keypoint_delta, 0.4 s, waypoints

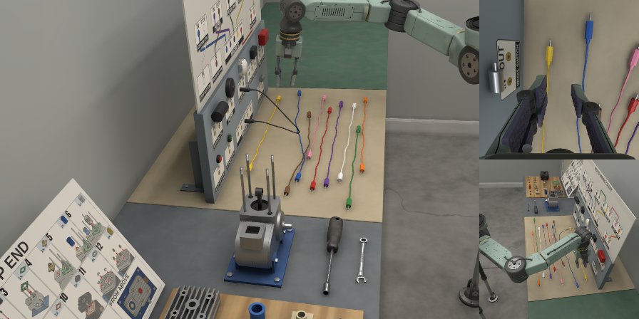R 96 717 1686, -11 99 6, 99 12 -12, 34. Base. Camera 812, -4 52 86, 100 8 0

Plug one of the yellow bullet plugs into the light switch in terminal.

R487519533496499499494501488 B500500500
